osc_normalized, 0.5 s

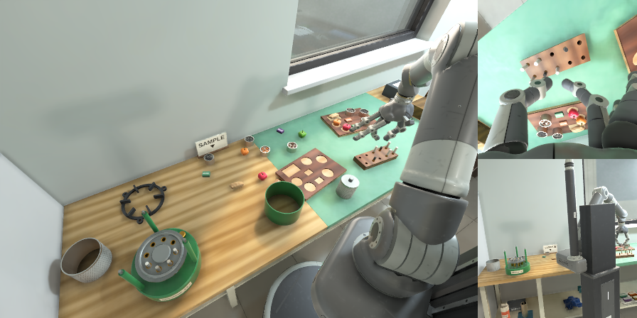R 221 -601 127, -1 0 -100, 79 61 0, 17, tips 0 -22 176, 30 124 157, 0 19 178, -30 124 157. Camera 184 353 767, 48 -50 -72, -74 -67 -4

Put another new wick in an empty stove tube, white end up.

[0.000, 0.000, -0.158, 0.000, 0.000, 0.000, 0.78, 0.000, 0.000, 0.000, 0.000, 0.000, 0.000, 0.000, 0.000, 0.000, 0.000, 0.000, 0.000]
